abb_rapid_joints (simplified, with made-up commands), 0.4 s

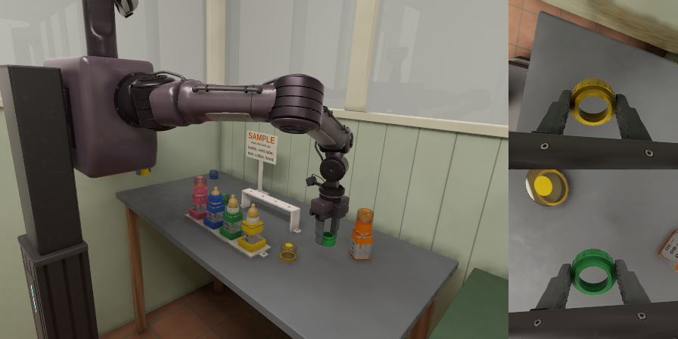R joints 103 71 -123 88 -69 5 -151, 450 -458 102, 0 0 -100, 98 -21 0, 49. L joints 105 86 -122 100 -73 -2 -156, 382 476 102, 0 1 -100, 98 18 0, 50. Torso joints 771. Base. Camera -276 -826 518, 71 65 -27, 68 -73 4
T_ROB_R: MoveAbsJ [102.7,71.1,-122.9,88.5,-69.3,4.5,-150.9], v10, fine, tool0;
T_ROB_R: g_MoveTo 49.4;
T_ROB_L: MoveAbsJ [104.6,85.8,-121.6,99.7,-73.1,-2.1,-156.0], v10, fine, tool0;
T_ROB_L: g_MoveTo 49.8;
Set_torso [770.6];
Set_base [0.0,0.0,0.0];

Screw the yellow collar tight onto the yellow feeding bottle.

T_ROB_R: MoveAbsJ [102.6,70.8,-122.9,88.0,-69.3,4.8,-151.0], v60, fine, tool0;
T_ROB_R: g_MoveTo 39.7;
T_ROB_L: MoveAbsJ [104.6,85.5,-121.7,99.4,-73.0,-2.0,-156.0], v80, fine, tool0;
T_ROB_L: g_MoveTo 39.9;
Set_base [6.1,3.4,-2.5];
